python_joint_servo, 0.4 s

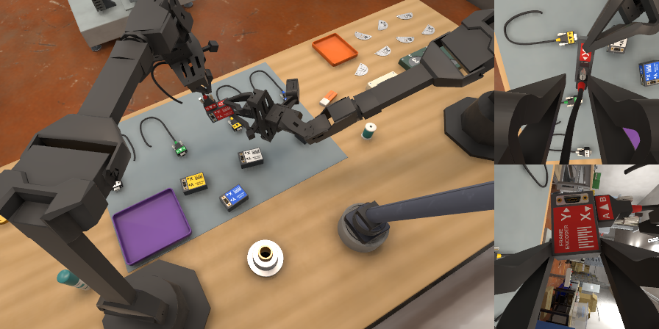R joints 75 44 73 76 -47 21, 368 130 137, 86 49 -15, 6 20 98, 39. L joints 38 10 81 9 81 117, 388 175 209, 2 -21 -98, -98 17 -5, 20. Camera -88 302 678, 47 -21 -86, -48 -88 -5
right.servo_j([1.311, 0.759, 1.281, 1.319, -0.815, 0.361])
right.gripper.move(0.039)
left.servo_j([0.659, 0.176, 1.406, 0.160, 1.416, 2.041])
left.gripper.move(0.020)

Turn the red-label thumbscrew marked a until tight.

right.servo_j([1.313, 0.759, 1.281, 1.319, -0.815, 0.359])
right.gripper.move(0.029)
left.servo_j([0.673, 0.166, 1.438, 0.147, 1.399, 2.357])
left.gripper.move(0.014)
